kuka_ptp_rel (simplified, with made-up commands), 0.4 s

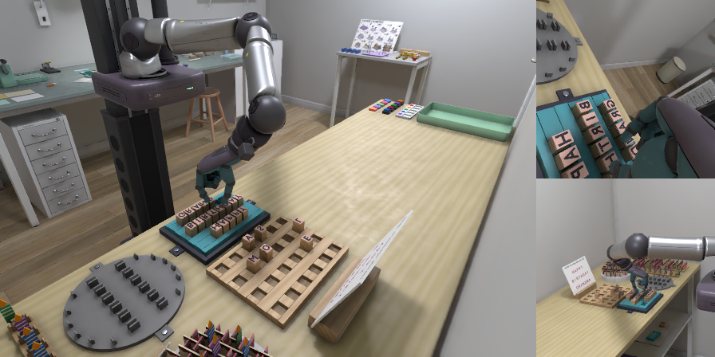R joints -27 85 -68 73 41 82 112, 530 -140 77, -1 -1 -100, -82 -58 2, 14, tips 15 26 125, 15 67 125, 7 43 72, -10 40 63, -21 39 58. Torso joints 751. Camera 1024 -537 503, -55 66 -51, 76 65 2

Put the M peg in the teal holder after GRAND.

PTP_REL {A1 -2.93, A2 -2.57, A3 2.03, A4 5.96, A5 -2.29, A6 -23.68, A7 -27.82}
GRIP(13.8)
SET_ring({ring_x 0.1, ring_y 0.0, ring_z 1.9})
